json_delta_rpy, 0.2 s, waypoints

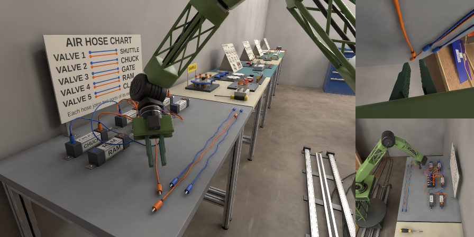R 721 306 47, -48 59 -64, -77 -63 0, 22. Base. Camera 472 704 371, 41 -83 -37, -90 -44 1

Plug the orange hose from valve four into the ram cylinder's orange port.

{"arm": {"position": {"x": -10.8, "y": 14.1, "z": -5.7}, "rotation": {"roll": 3.3, "pitch": 2.3, "yaw": -1.9}}, "base": {"forward": 0.0, "left": -0.1, "turn_left": 0.0}}
